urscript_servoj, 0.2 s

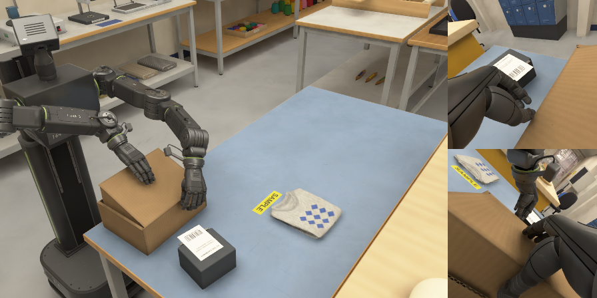R joints 120 19 -119 113 58 -65 105, 535 -9 142, 20 1 -98, 98 2 20, 81, tips 12 -12 102, 17 89 104, 3 91 105, -11 90 102, -24 88 86. L joints 86 6 -79 31 102 -57 -5, 706 7 100, -17 -30 -94, -87 49 0, 9, tips 14 -26 105, 18 -47 106, 3 -48 105, -11 -47 102, -23 -49 91. Torso joints 618. Base. Camera 1403 -579 882, -56 62 -55, 76 65 -4
servoj([2.1010, 0.3230, -2.0833, 1.9640, 1.0040, -1.1414, 1.8305]) # right
rq_move(0) # right
set_thumb([0.012, -0.012, 0.102]) # right
set_index([0.017, 0.089, 0.104]) # right
set_middle([0.003, 0.091, 0.105]) # right
set_ring([-0.011, 0.090, 0.102]) # right
set_little([-0.024, 0.088, 0.086]) # right
servoj([1.4966, 0.0985, -1.3774, 0.5344, 1.7758, -0.9863, -0.0879]) # left
rq_move(228) # left
set_thumb([0.014, -0.026, 0.105]) # left
set_index([0.018, -0.047, 0.106]) # left
set_middle([0.003, -0.048, 0.105]) # left
set_ring([-0.011, -0.047, 0.102]) # left
set_little([-0.023, -0.049, 0.091]) # left
set_torso([0.618])
set_base([0.000, 0.000, 0.0000])

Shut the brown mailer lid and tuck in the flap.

servoj([2.1159, 0.3223, -2.0742, 1.9417, 1.0947, -1.1320, 1.7753]) # right
rq_move(22) # right
set_thumb([0.013, 0.002, 0.106]) # right
set_middle([0.003, 0.089, 0.105]) # right
set_little([-0.023, 0.087, 0.086]) # right
servoj([1.4908, 0.1109, -1.3850, 0.5672, 1.7673, -0.9745, -0.0661]) # left
rq_move(145) # left
set_thumb([0.022, 0.000, 0.105]) # left
set_index([0.018, -0.047, 0.105]) # left
set_middle([0.003, -0.047, 0.105]) # left
set_ring([-0.011, -0.048, 0.102]) # left
set_base([0.000, 0.000, -0.0001])
